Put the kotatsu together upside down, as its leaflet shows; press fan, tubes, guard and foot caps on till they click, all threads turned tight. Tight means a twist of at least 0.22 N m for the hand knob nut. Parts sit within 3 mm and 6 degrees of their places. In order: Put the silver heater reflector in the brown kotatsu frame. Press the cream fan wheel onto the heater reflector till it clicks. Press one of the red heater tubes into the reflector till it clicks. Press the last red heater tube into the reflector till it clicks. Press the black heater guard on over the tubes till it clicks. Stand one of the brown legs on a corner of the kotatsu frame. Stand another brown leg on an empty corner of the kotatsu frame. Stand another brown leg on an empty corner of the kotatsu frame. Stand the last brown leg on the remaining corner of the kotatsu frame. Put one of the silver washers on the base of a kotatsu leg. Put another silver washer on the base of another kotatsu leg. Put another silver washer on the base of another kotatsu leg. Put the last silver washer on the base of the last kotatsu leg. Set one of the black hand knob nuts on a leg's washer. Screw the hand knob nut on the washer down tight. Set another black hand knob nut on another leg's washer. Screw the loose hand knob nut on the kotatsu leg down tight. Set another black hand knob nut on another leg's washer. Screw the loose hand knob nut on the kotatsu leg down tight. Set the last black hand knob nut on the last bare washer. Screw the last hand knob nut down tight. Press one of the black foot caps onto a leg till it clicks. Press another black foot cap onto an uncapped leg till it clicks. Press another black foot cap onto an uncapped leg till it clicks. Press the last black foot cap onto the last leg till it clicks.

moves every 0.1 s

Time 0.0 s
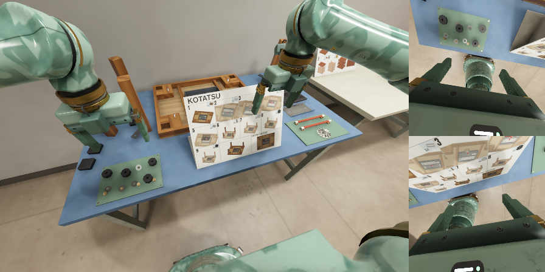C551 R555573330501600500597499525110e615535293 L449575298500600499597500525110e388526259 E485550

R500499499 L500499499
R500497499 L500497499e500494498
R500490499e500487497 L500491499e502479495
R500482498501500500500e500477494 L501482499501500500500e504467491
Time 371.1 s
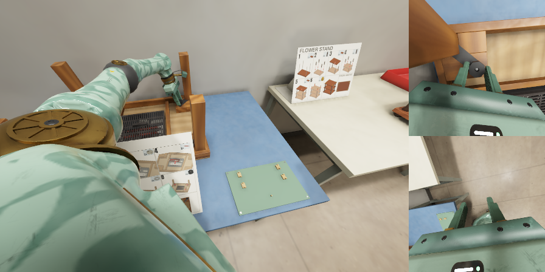C551 R647553224519598510521505402046e612527155 L467625410526597496487499401035e441553343 E548550

L500500499501502500500
hold
hold
L499500500500475500510
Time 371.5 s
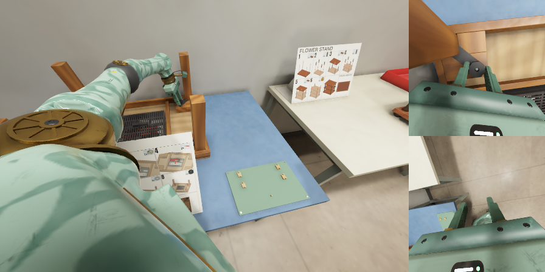C551 R647553224519598510521506402046e612527155 L467625410526597496487499401035e441553343 E548550

L499500501500450500500
L498499500501438500500
L500498500500438500500e475484491
L500498500500438499500
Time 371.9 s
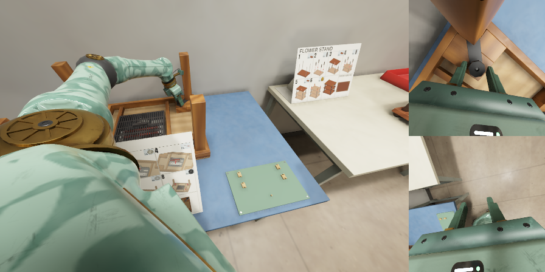C551 R647553224519598510521506402046e612527155 L467625410518597517569500427045e428548339 E548550

L500499501500437499500
L498500500500437499500
L499500500500437499500
L499499500500437500500
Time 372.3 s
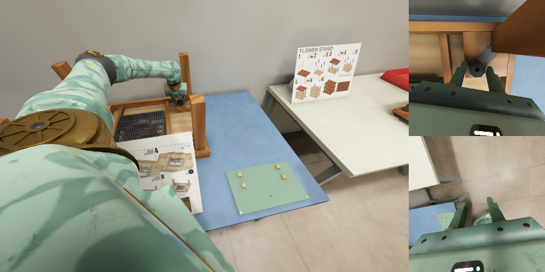C551 R647553224519598510521506402046e612527155 L466625410498597526600500509045e428546340 E548550

L499499500500441500500
L499499500500462500500
L499500499500489500484
L500499499500522500500e490497497
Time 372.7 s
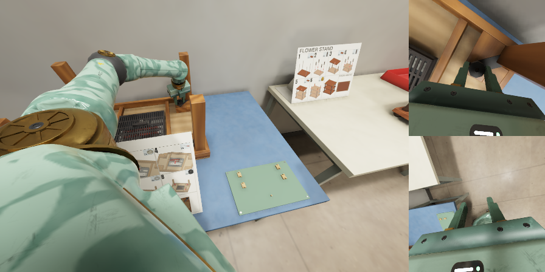C551 R647553224519598510521506402046e612527155 L466625410487596523588500547035e435546342 E548550

L501499500500548500500
L501499499500561500500
L501499499500564500500
L500499499500563500490
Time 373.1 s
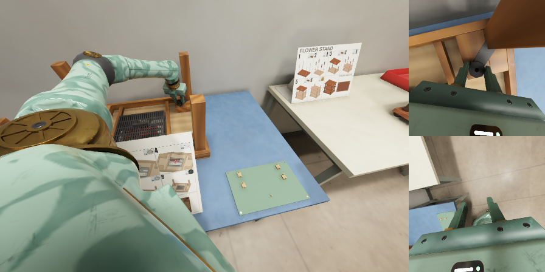C551 R647553223519598510521506402046e612526155 L466625410509597524594500465035e427546339 E548550

L500499499500564500500
L500499499500563500500
L500500499501563500500e518507507
L500500499501563500500
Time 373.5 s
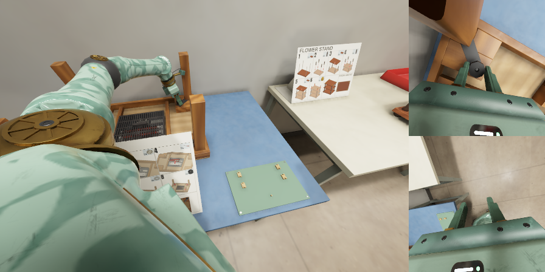C551 R647553223519598510521506402046e612526155 L467624410525597507531499405035e430548340 E548550

L500500499501559500500
L500500499501538500500
L500500499501510500510
L499500500501478500500
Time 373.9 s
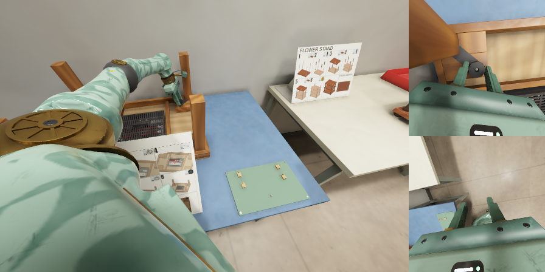C551 R647553223519598510521506402046e612526155 L467625410526597497492499400044e441552343 E548550

L499500501501453500500
L499498501500440500500
L500498500500437499500e476486492
L500499500500436499500
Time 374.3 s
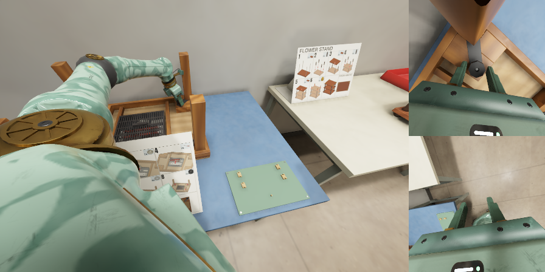C551 R647554224519598510521506402046e612527155 L467625410518597518569500428045e428548339 E548550

L499499500500438499500
L498500500500438499500
L499499501500437499500
L499500500499437500500
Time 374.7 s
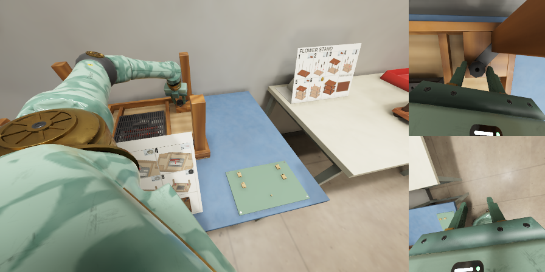C551 R647554224519598510521506402046e612527155 L466625410501597526600500497045e428546340 E548550

L499499500500441500500e525497510
L500499499500461500500
L500498500500489500484
L499500499500522500500
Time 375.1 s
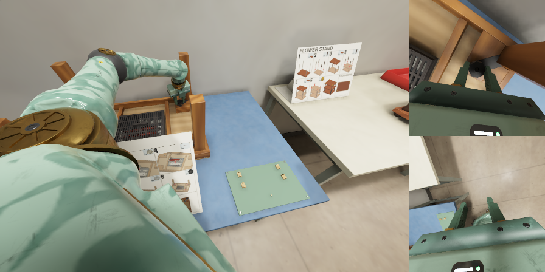C551 R647553224519598510521506402046e612526155 L466625410487597522587501549034e435545342 E548550

L500500500500548499500
L500500500500560500491
L501500499501563500500
L501500499501562500500
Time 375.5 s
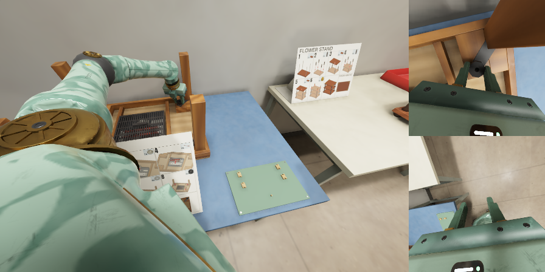C551 R647553224519598510521506402046e612527155 L466625410509597524594500465032e427546339 E548550

L500500499501563501504
L500500499501563501500
L500500499501563501500
L500500499501563501500e531510510
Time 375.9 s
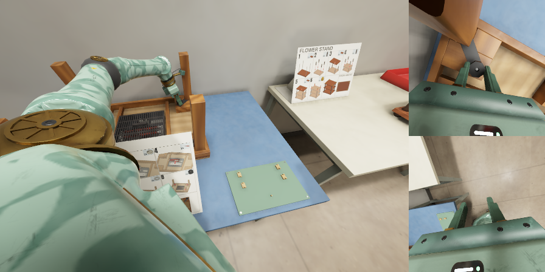C551 R647553223519598510521506402046e612526155 L467625410525597507531499405033e430549340 E548550

L500500499501558501500
L500500499501538500500
L500500499501515500500
hold
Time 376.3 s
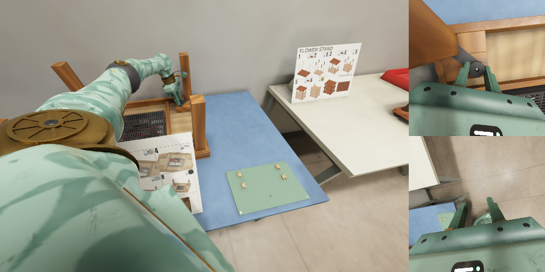C551 R647554224519598510521506402046e612527155 L467625410526597496486499401033e442553343 E548550

hold
L499500500501475500512
L499500501501450501500
L499499501500438500500
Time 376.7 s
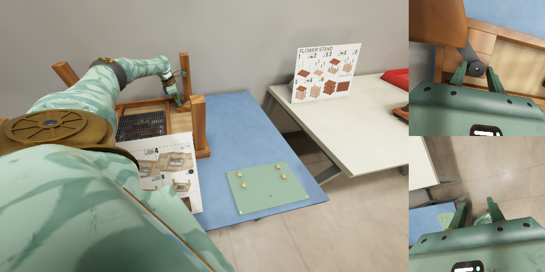C551 R647554224519598510521506402046e613527155 L467625410524597508531500405045e434550341 E548550

L500498501500438499500
L500499500500438499500e485488494
L499499499500437499500
L499499500500437499500
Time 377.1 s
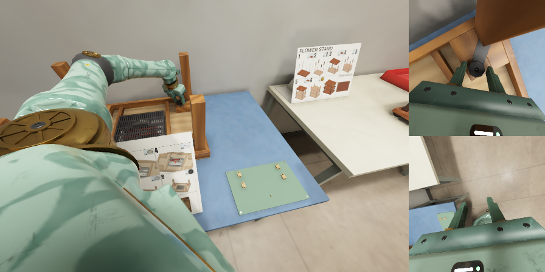C551 R647553224519598510521506402046e612527155 L466625410509597524593500464045e427546339 E548550

L499500500500437499500
L499500500500437499500
L498499500500441500500
L499499500500462500500
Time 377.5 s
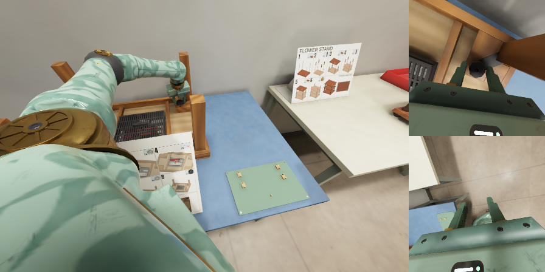C551 R647553224519598510521506402046e612527155 L466625411488596523589500546045e433546341 E548550

L500499499500489500460
L499500499500521500460e491497497
L500499500500547500461
L501499500500559500500
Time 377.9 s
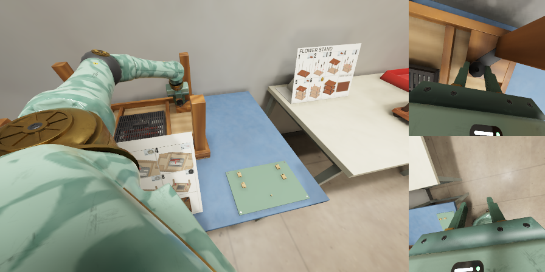C551 R647554224519598510521506402046e612527156 L466625411497597526599500511034e431546341 E548550

L501499499500562500500
L501499499500562500500
L500499499500562500500
L500499499501561500500
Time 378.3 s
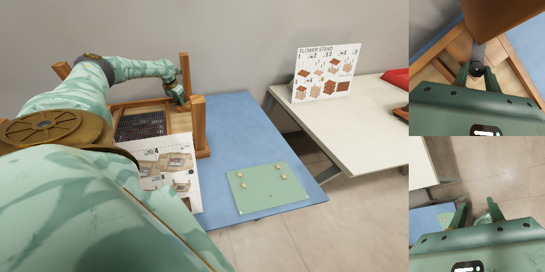C551 R647554224519598510521506402046e612527155 L467625410518597518571499429034e427547339 E548550

L500499499501559500500
L500499499501550500500
L500499499501541501500e522506508
L500500499501536501500
